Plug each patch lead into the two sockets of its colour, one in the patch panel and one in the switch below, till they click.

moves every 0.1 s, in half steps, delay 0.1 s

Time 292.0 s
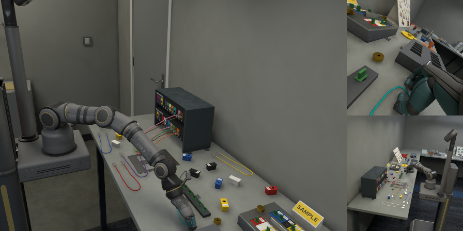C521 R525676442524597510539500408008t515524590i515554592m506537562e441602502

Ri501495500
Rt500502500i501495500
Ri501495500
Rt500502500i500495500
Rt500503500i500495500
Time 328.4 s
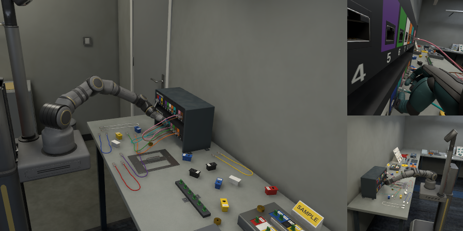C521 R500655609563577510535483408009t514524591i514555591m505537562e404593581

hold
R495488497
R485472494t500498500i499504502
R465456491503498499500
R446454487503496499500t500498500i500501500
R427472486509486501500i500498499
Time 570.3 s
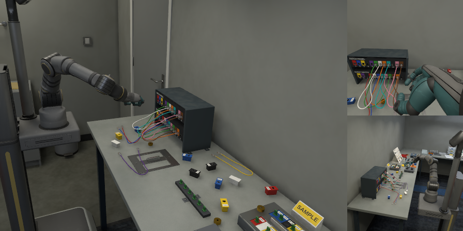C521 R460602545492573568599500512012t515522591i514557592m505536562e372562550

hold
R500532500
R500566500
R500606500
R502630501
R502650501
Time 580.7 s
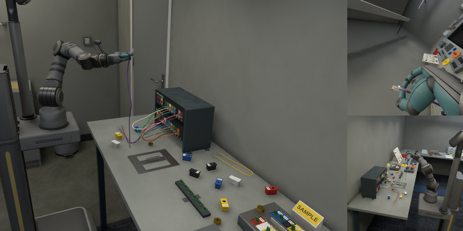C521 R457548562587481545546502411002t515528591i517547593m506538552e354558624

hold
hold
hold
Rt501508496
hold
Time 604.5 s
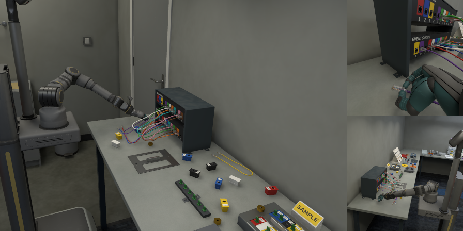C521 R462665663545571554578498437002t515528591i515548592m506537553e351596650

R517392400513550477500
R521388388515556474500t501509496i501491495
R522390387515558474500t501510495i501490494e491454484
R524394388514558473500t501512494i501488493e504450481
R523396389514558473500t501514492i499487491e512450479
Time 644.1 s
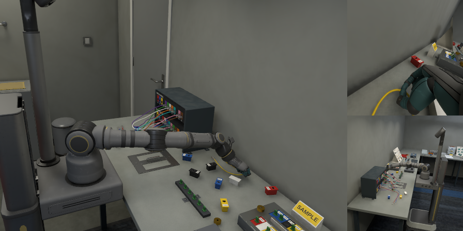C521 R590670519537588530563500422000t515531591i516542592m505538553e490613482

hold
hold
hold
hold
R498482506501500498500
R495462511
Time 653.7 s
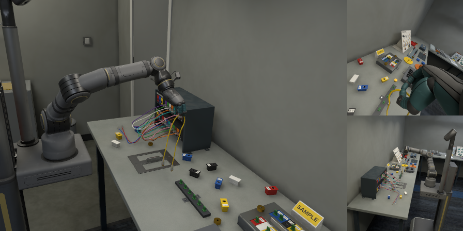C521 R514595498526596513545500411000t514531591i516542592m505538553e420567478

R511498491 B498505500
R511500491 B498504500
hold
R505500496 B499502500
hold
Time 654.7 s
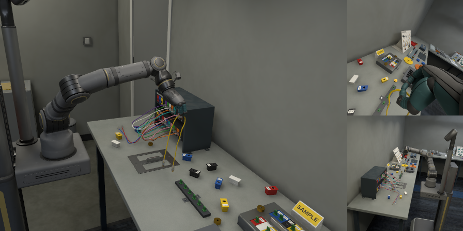C521 R514595497526596513545499411000t514531591i516542592m505538553e419567479

hold
hold
hold
hold
hold
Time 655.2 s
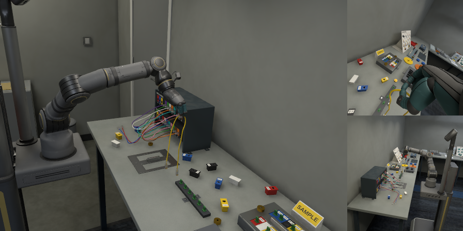C521 R514595497526596513545499411000t514531591i516542592m505538553e419567479

hold
hold
hold
hold
hold
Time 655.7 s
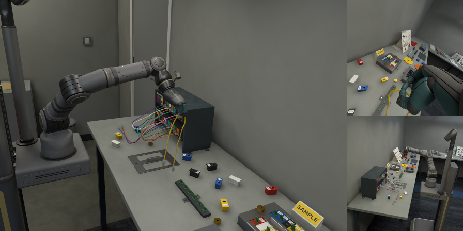C521 R514595497526596513545499411000t514531591i516542592m505538553e419567479

hold
hold
hold
hold
hold
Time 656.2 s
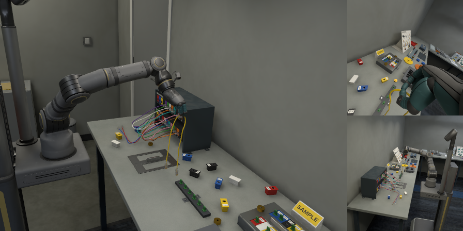C521 R514595497526596513545499411000t514531591i516542592m505538553e419567479

hold
hold
hold
hold
hold
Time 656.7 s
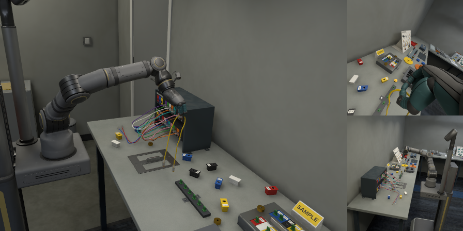C521 R514595497526596513545499411000t514531591i516542592m505538553e419567479

hold
hold
hold
hold
hold
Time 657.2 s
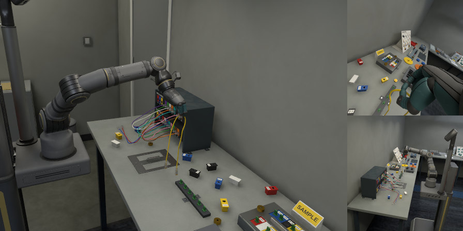C521 R514595497526596513545499411000t514531591i516542592m505538553e419567479

hold
hold
hold
hold
hold
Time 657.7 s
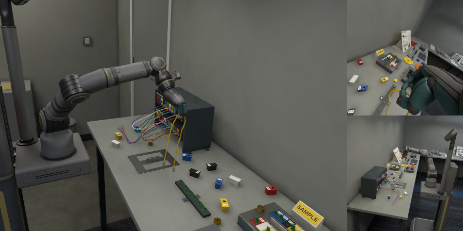C521 R514595497526596513545499411000t514531591i516542592m505538553e419567479

hold
hold
hold
hold
hold
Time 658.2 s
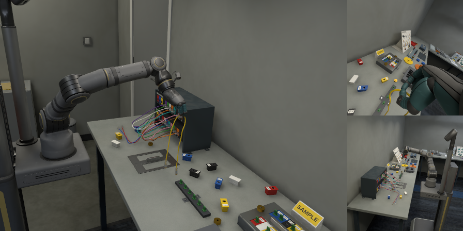C521 R514595497526596513545499411000t514531591i516542592m505538553e419567479

hold
hold
hold
hold
hold
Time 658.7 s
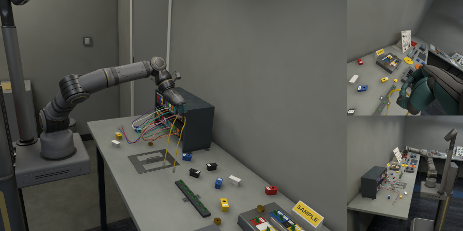C521 R514595497526596513545499411000t514531591i516542592m505538553e419567479

hold
hold
hold
hold
hold
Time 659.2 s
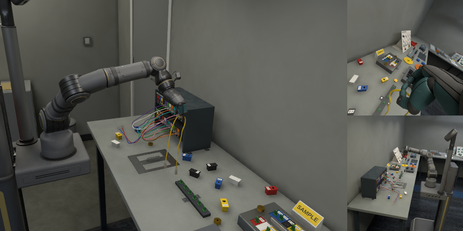C521 R514595497526596513545499411000t514531591i516542592m505538553e419567479

hold
hold
hold
hold
hold
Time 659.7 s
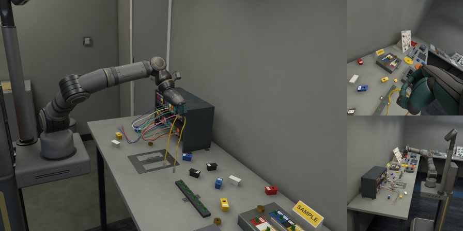C521 R514595497526596513545499411000t514531591i516542592m505538553e419567479

hold
hold
hold
hold
hold
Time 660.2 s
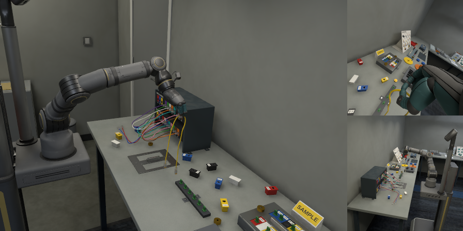C521 R514595497526596513545499411000t514531591i516542592m505538553e419567479

hold
hold
hold
hold
hold
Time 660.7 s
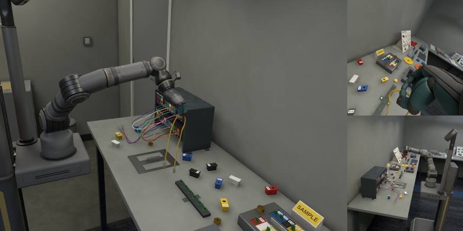C521 R514595497526596513545499411000t514531591i516542592m505538553e419567479

hold
hold
hold
hold
R482502498501500498500
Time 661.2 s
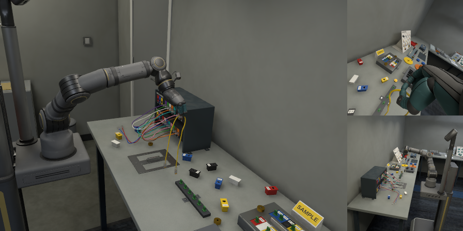C521 R514595497526596513545499411000t514531591i516542592m505538553e419567479

R462504496503500495500
R435506492506500492500
R419506491505500489500
R409510488505500489500t501510495i502490493
R407512490507500490500t502511493i503489491
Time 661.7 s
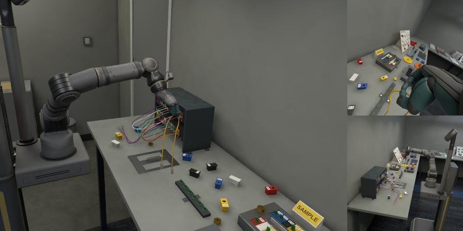C521 R504596496531594515545499411000t514531591i516542592m505538553e406565472

R419520488507500490500t502513492i503487490
R437528486506500492500t502514491i503486488
R462540484t503516490i504485487
R484550481502500497500i504484487
R500558476t502515491i503486488
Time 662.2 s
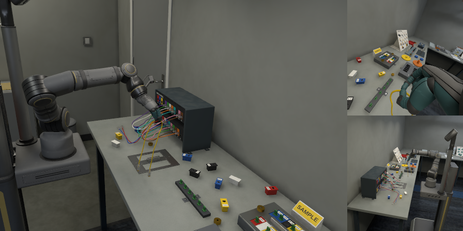C521 R490601493537591518545500411000t515531591i516542592m505538553e393567465

R510562468502500497500t501510494i502489492
R518566456t501508496i502491494e499530477
R523568448
R527570439501500498500
R532572432502500497500
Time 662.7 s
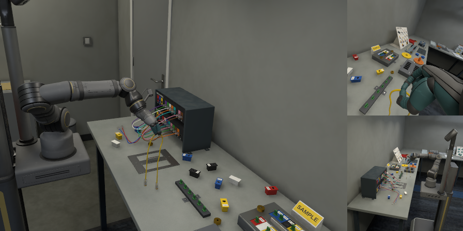C521 R493614485538590519545500411000t514531591i516542592m505538553e392573460

R536576423
R541580416502500497500
R540584413501500496500t501510494i502490492e513548475
R541586416t502511493i503489491e517552475
R538586420t502513493i503487490e519554476
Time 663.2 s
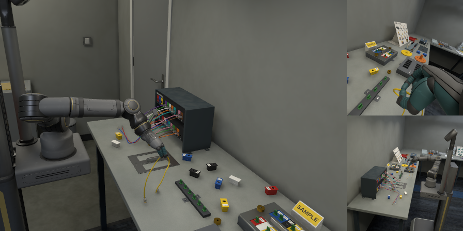C521 R500630469540589521545500411000t515531591i516542592m505538553e394582455

R539584422501500498500t502514492i503486489
R537586426t503516490i504485487
R535588427i504484487
R533590431e527558489
R532590432e526562491
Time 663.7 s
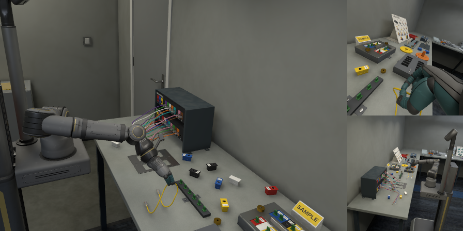C521 R508647454541589522546501411000t515531591i516542592m505538552e399592452

R530590435
R529586440
R526578448
R524570454
R520562460
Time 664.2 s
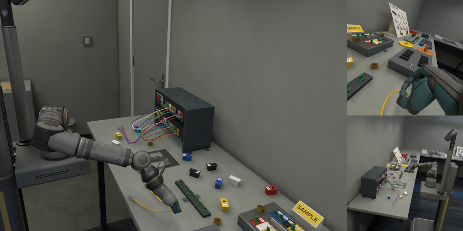C521 R514665441541589522546501411000t515531591i516542592m505538552e405603452

R518556466t502513493i503488490
R514544473t501508496i502491494
R511532481e509528504
R506518487
hold
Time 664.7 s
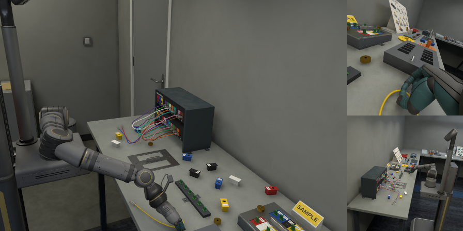C521 R516674435541589522546500411000t514531591i516542592m505538552e409608453

hold
hold
hold
hold
hold
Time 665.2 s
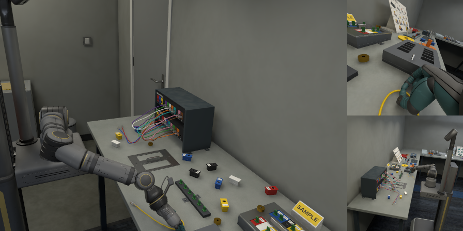C521 R517675434541589521545500411000t514531591i516542593m505538552e409610453

R501498503
hold
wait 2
Ri502492494
Rt501505497i501497496m500500502
Rt500498499i499506498m500499506
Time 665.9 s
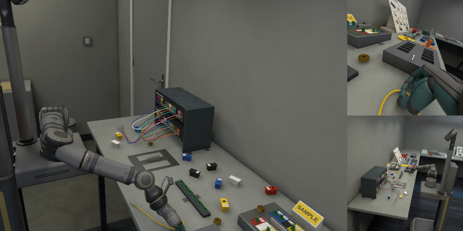C521 R517675434541589521545500411000t514531591i516542592m505538553e409610453

Rt500493500i499512499m500500506
Rt500491501i498513500m500499507
Rt500493501i499509501
Rt500497500m500499503
Rm500500502
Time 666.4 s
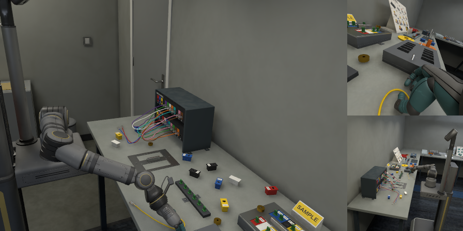C521 R517675434541589521545500411010t514524591i515556592m506536562e409610453

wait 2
R499494502t499494500i499505500
R499486502t499492501i499507500
R497476501
R498464499t500503500i500497500
R498448499t501506498i501494498m500500499
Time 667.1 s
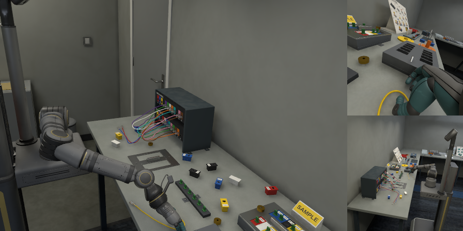C521 R516672434541589521545500411019t514517591i514561592m506536562e409608453

R498430499t500503499i500498500m499500500
R500406500t500501499i500498499e481456499
R499388502t500506498i501493498m500500498e483452500
R501376503t500501500i500499500m501500500
R501378503500500500500t501504499i501494499m500500499
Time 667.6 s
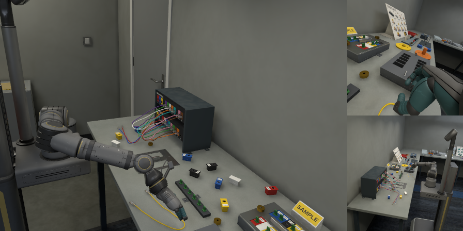C521 R516654434541588521545500411008t514524589i515554590m505536561e406599453

R501400503t500498501i499503501m500500501
R501430503m500500501
R501460503i499504501
hold
hold
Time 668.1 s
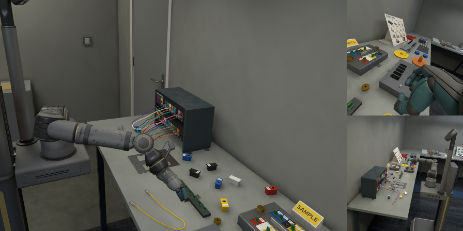C521 R516640434541588521545500411011t514523590i514557591m505536562e405593454

hold
hold
B503503500
B513510500
B526520500
B536528500
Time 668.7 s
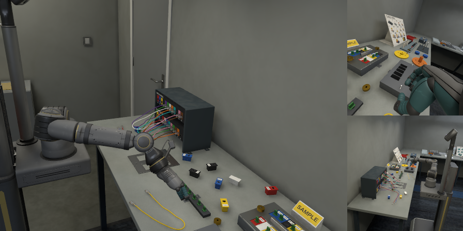C521 R517639437542588522545500411012t514522590i514557591m505536562e407592460

B539531500
B535528500
B526521501
B514511501
hold
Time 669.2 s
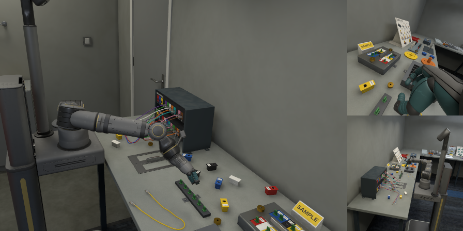C521 R527640459541589521545500411012t514522590i514557591m505536562e416592478

hold
hold
hold
hold
hold
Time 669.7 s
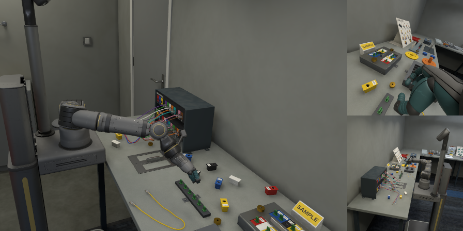C521 R527640458541588521545500411012t514522590i514557591m505536562e415592478

hold
R503498502
R510498500499498494500
R522496500496496488500
R536494500493492478500
R550490505492486470500e509510501
R560488512492480463500e512508503
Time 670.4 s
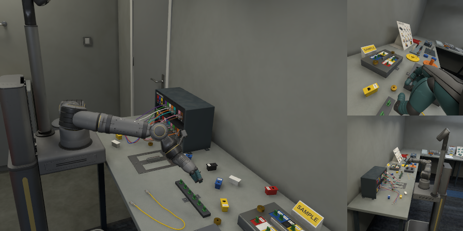C521 R531639458547586521548495412012t514522590i514557591m505536562e417594478

R565484525492472456500e515510503
R565484542494464452500e518516502
R561488564495452451500e519518504
R548496572495442455500
R530504566489436463500
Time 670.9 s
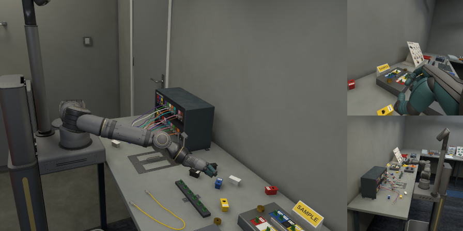C521 R544636465566569530562474426012t514522590i514557591m505536562e420596479

R507510553485432473500e528504512
R486514546482428480500e529498515
R461520546482422490500e530496516
R438526547483418500500e529492518
R416526544484416509500e528490519
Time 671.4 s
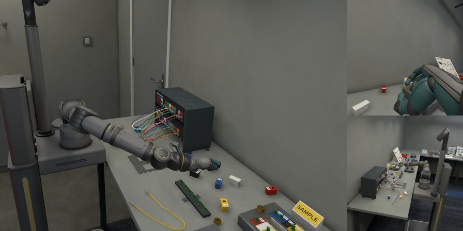C521 R543638477555563554583456466012t514522590i514557591m505536562e426596482

R399526537485416519500e525492520
R384520527486420527500e524490519
R377514517488424535500e521492519
R373504508490432539500e522490517
R379496499492440540500e522492517
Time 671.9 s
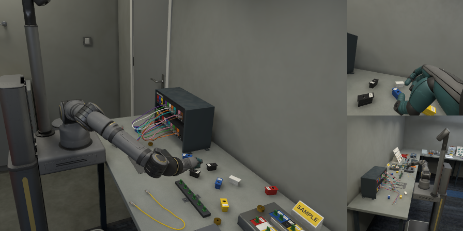C521 R520643483510574566593469520012t514522590i514557591m505536562e430594485

R388488493492448540500
R402482491493456539500
R419478491495466533500
R438480491496476527500
R459484496498484518500
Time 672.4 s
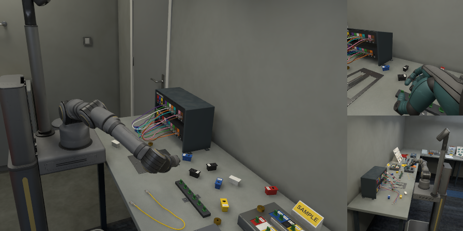C521 R500642481473575560587493549012t514522590i514557591m505536562e432593487

hold
R492496502
hold
hold
hold
R501532503502500501500
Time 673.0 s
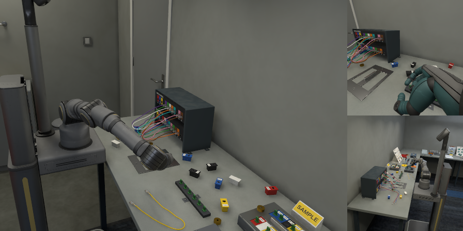C521 R494640481463573557584500555012t514522590i514557591m505536562e432592488

R501564503
R501580503
R500572500
R500548500
hold
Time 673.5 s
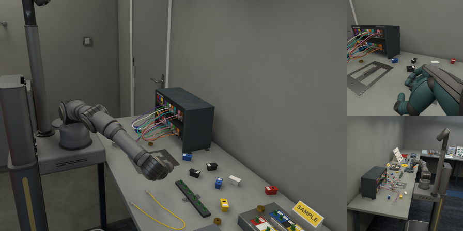C521 R494651481462573557583500555012t514522590i514557591m505536562e434599487

hold
hold
hold
R491520503
R479540502500498500500
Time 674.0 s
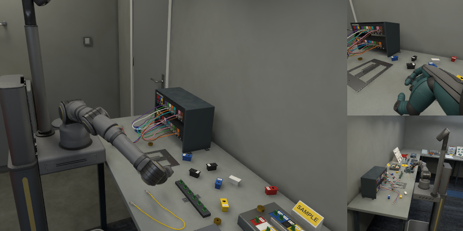C521 R494654481462573557584500555012t514522590i514557591m505536562e434599487

R467566502
R460578502
R461580504499498502500
R465572505
R475560507
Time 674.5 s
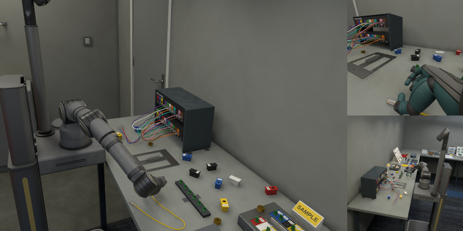C521 R486668481461573557583500556012t514522590i514557591m505536562e431602484

R486548510
R493534510
R497524508
hold
R498506503
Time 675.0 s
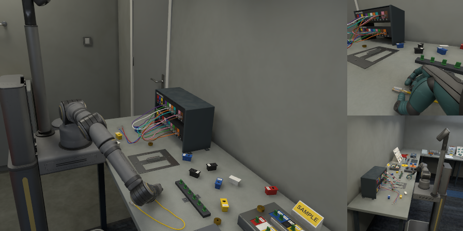C521 R484675482461573557583500556012t514522590i514557591m505536562e431604484

hold
Rt500505500i500496500
hold
Ri500496500
Ri500496500
